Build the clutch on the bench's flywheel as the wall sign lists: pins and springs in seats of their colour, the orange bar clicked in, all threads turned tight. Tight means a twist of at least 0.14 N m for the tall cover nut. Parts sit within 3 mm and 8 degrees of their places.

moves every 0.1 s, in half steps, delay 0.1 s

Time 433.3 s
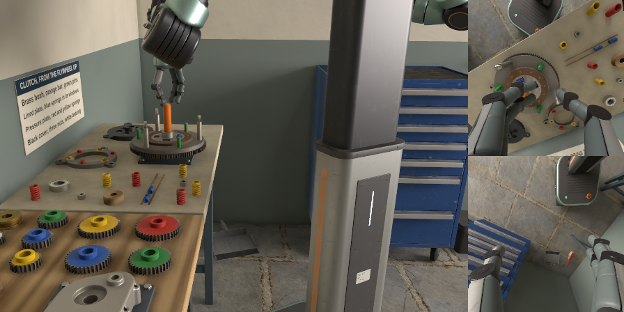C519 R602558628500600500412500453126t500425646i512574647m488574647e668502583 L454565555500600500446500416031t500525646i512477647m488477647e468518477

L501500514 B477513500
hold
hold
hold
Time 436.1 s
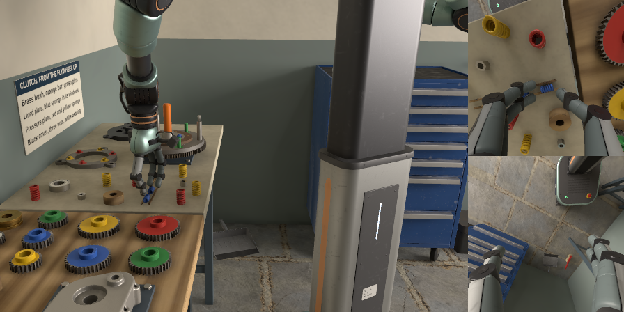C519 R602558616500600500411500454126t500425646i512574647m488574647e667503571 L449604495501600503465503406031t500525646i512477647m488477647e464491438

hold
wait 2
L500498502
L500498504
hold
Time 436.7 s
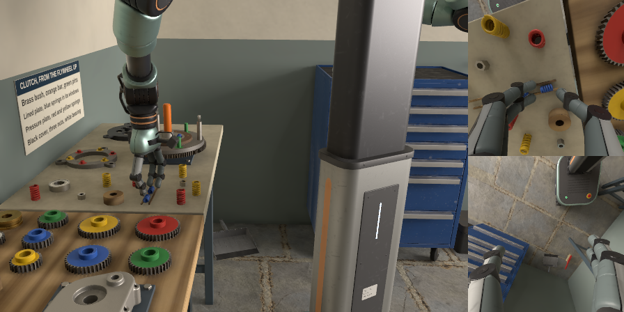C519 R602558616500600500411500454126t500425646i512574647m488574647e667503571 L449604495501600503465503406031t500525646i512477647m488477647e464491438

hold
hold
L500512496
L500522494500500498500
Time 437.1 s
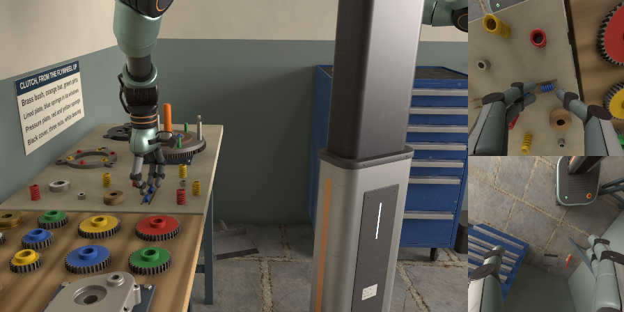C519 R602558616500600500411500454126t500425646i512574647m488574647e667503571 L449604496501600503465503406031t500525646i512477647m488477647e464491438

L502526496
L500522498
L500516500
L500510500t500495500i500504500m500504500
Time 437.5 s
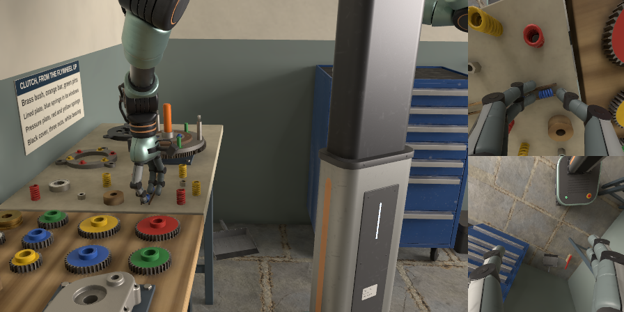C519 R602558616500600500411500454126t500425646i512574647m488574647e667503571 L449609495502600503465503406031t500525646i512477647m488477647e468497439

Lt500494500i500510500m500510500
Lt500494500i500505500m500505500
Lt500494500i500505500m500505500
Lt500498499i500501499m500502499
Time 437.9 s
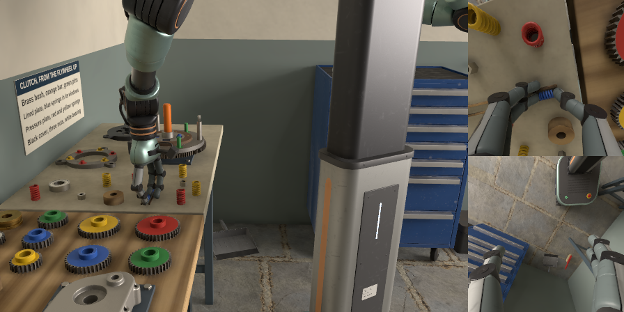C519 R602558616500600500411500454126t500425646i512574647m488574647e667503571 L449610495502600503465503406020t500519646i512483647m488482647e470498439

Lt500496498i500503499m500505498
Lt500493497i500505498m500508497
Lt500492497
L502498500t500492497i500504499m500508498
